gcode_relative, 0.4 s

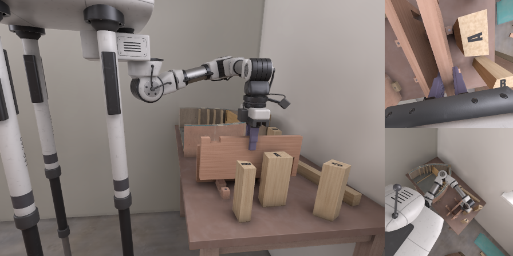R 500 -322 169, 0 0 -100, -26 -97 0, 18. Base. Camera 110 -807 386, 36 89 -27, 93 -37 2

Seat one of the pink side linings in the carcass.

G91 G1 X1.2 Y2.2 Z91.0 A0.0 B0.0 C0.0 S0.0
